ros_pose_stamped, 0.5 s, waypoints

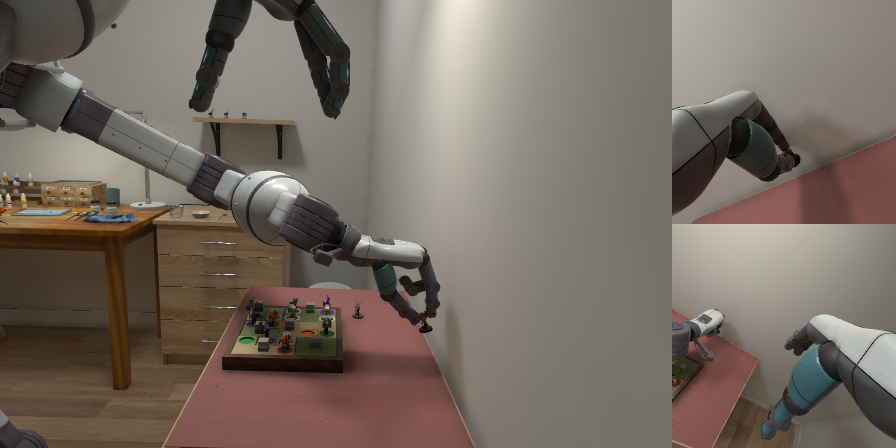R 653 -234 1214, 0 0 -100, 100 0 0, 119, tips 21 -14 152, 30 130 154, 6 130 155. L 892 18 876, 43 4 -90, -90 -8 -43, 0, tips 22 -43 153, 24 -72 155, 9 -55 87. Base. Camera 726 -764 1181, 1 98 -19, 100 -1 3
right_pose: {position: {x: 0.6530, y: -0.2336, z: 1.2138}, orientation: {x: -0.707, y: -0.707, z: 0.000, w: 0.001}}
right_gripper: {position: 0.1190}
right_thumb: {thumb_x: 0.0213, thumb_y: -0.0136, thumb_z: 0.1519}
right_index: {index_x: 0.0300, index_y: 0.1296, index_z: 0.1536}
right_middle: {middle_x: 0.0057, middle_y: 0.1303, middle_z: 0.1545}
left_pose: {position: {x: 0.8924, y: 0.0178, z: 0.8761}, orientation: {x: -0.720, y: 0.657, z: -0.151, w: 0.163}}
left_gripper: {position: 0.0000}
left_thumb: {thumb_x: 0.0219, thumb_y: -0.0429, thumb_z: 0.1528}
left_index: {index_x: 0.0241, index_y: -0.0722, index_z: 0.1549}
left_middle: {middle_x: 0.0089, middle_y: -0.0545, middle_z: 0.0865}
base: {forward: 0.0000, left: 0.0000, turn_left: 0.000}

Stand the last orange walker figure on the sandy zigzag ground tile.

right_pose: {position: {x: 0.6530, y: -0.2337, z: 1.2142}, orientation: {x: -0.707, y: -0.707, z: 0.000, w: 0.001}}
left_pose: {position: {x: 0.8084, y: 0.0409, z: 0.8960}, orientation: {x: -0.562, y: 0.817, z: -0.106, w: 0.072}}
left_thumb: {thumb_x: 0.0223, thumb_y: -0.0447, thumb_z: 0.1523}
left_index: {index_x: 0.0240, index_y: -0.0704, index_z: 0.1545}
left_middle: {middle_x: 0.0089, middle_y: -0.0544, middle_z: 0.0871}
base: {forward: -0.0002, left: 0.0000, turn_left: 0.000}
